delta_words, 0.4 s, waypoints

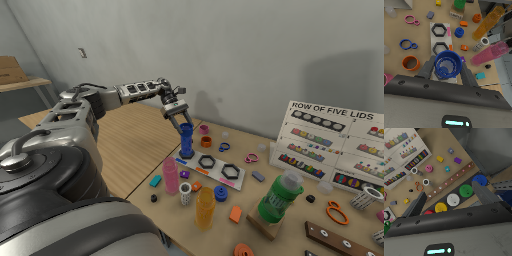R 551 164 -40, 41 86 29, 59 0 -81, 110. L -26 306 464, 51 71 -50, -70 0 -71, 57. Base. Head 44 33. Camera 1273, 0 55 83, 100 0 0

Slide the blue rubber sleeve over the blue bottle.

R right 0 L left 1 down 54 close 11 B500500500
